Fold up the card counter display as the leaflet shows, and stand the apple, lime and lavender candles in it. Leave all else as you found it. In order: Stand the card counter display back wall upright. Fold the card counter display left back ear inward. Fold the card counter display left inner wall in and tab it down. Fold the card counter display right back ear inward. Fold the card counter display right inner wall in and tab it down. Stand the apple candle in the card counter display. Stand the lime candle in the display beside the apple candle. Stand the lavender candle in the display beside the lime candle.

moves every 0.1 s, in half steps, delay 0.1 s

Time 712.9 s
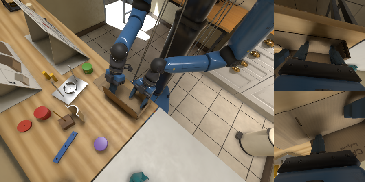C560 R484655329487588455575479437000e517591430 L517657318467586461575499434069e614589349

R461502537499494472500
R453500543507496492500
R447500558516500514500
R448500568520500526500
R445500570521500529500
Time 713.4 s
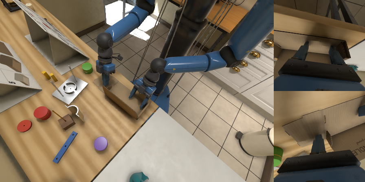C560 R473655343497591460574475438000e522590430 L517657318467586461575499434069e614589349

R446508568521502525500
R447516560516502521500
R466522537509500512500
R487522512
R501512498
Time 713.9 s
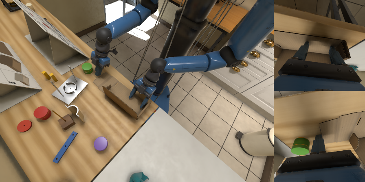C560 R461658359479594473577498436000e527589432 L517657318467586461575499434069e614589349

R507504492
R508504490
R508502490
R505498491500500500500
R505490493
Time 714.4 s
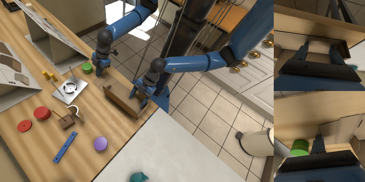C560 R462659359478594474577500436000e526589433 L517657318467586461575499434069e614589349

R505476491
R508466490
R514456486
R519448481
R526446475
